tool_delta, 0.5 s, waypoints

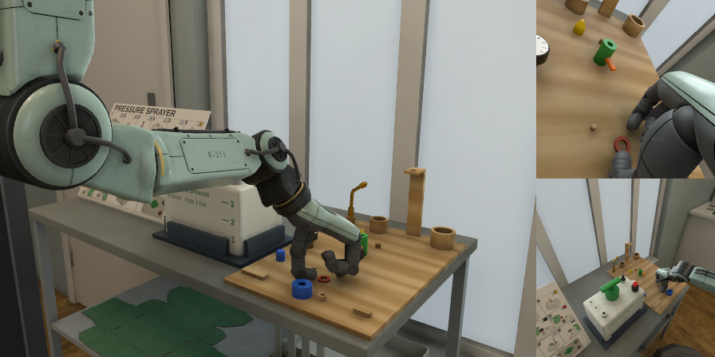R 100 374 751, -1 100 0, 97 1 23, 18, tips 22 31 128, 23 83 130, 8 53 90, -13 49 80. Base. Camera 385, 0 24 97, 100 1 0

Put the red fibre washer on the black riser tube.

R500500503499500500500t500500500i500500500m499500500r500500500 B500500500
